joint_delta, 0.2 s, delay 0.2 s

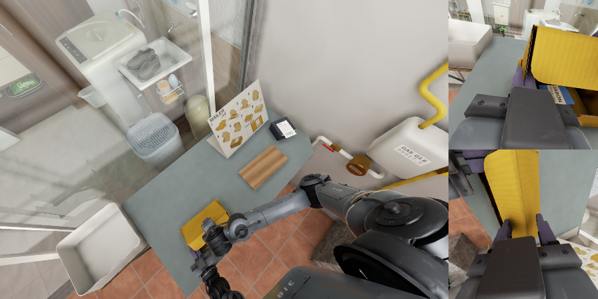R joints 16 26 -79 107 -9 -80 -5, 282 -18 1056, 33 1 -94, 94 7 33, 53. L joints -12 1 -66 43 75 16 45, 280 97 980, 98 4 -19, 4 -100 -2, 6. Torso joints 782. Base. Camera 210 -38 1895, 36 -27 -89, -61 -79 0

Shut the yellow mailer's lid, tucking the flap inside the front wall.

R391442690456396502420479 L499502498505499498497494
